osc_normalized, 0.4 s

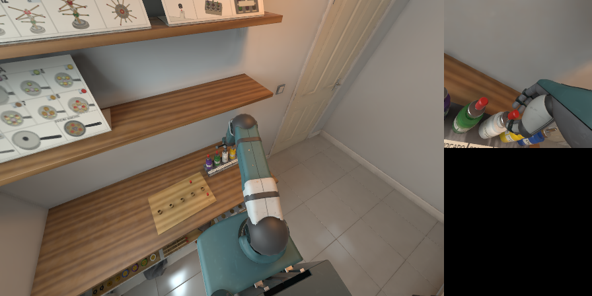R 700 -116 194, 0 0 -100, 98 -20 0, 25, tips 15 27 124, 21 68 126, 4 67 125. Base. Camera 13 148 1059, 61 -21 -76, -33 -94 0

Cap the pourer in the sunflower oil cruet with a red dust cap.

[-0.176, 0.101, 0.146, -0.004, -0.001, 0.022, 0.43, 0.000, 0.000, 0.000, 0.000, 0.000, 0.000, 0.000, 0.000, 0.000, 0.000, 0.000, 0.000]
